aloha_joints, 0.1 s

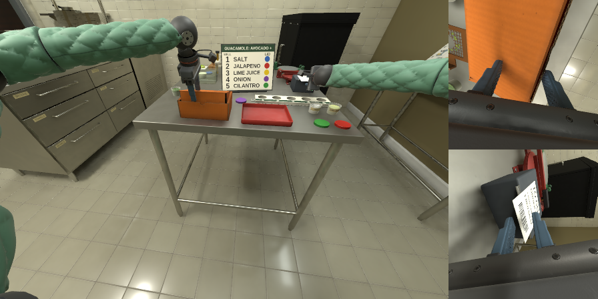R joints 110 39 -120 76 -143 32 -8, 1135 -343 81, 94 -3 -34, 34 -1 94, 28. L joints 112 47 -97 105 94 -86 -33, 797 210 109, 26 -1 -97, -97 1 -26, 64. Torso joints 455. Base. Camera 148 10 345, 77 9 -63, 12 -99 0
[1.953, 0.823, -1.699, 1.841, 1.637, -1.503, -0.574, 0.59, 1.920, 0.680, -2.099, 1.328, -2.504, 0.564, -0.138, 0.26, 0.455, 0.000, 0.000, 0.000]

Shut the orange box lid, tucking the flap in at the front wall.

[1.939, 0.783, -1.703, 1.755, 1.775, -1.598, -0.624, 0.56, 1.919, 0.676, -2.099, 1.320, -2.502, 0.561, -0.139, 0.26, 0.455, 0.000, 0.000, 0.000]
